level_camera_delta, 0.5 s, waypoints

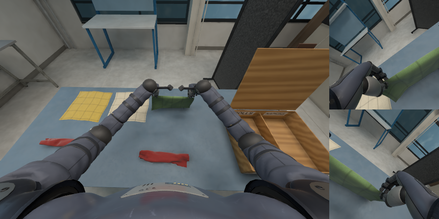R 173 559 511, 0 100 5, 1 -5 100, 0, tips 16 42 123, 21 56 125, 3 56 125, -12 50 121, -28 52 110. L -56 559 514, 0 100 4, -1 4 -100, 0, tips 16 -45 122, 22 -58 125, 4 -55 124, -12 -52 122, -28 -54 109. Base. Head 0 54. Camera 715, 0 81 58, 100 0 0

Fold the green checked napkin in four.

R500480494500500500500t500510496i499492497m500496498r500501500l500500500 L500478494502500500501t501493498i499508497m500501499r500500500l500499500 B500500500 E500500
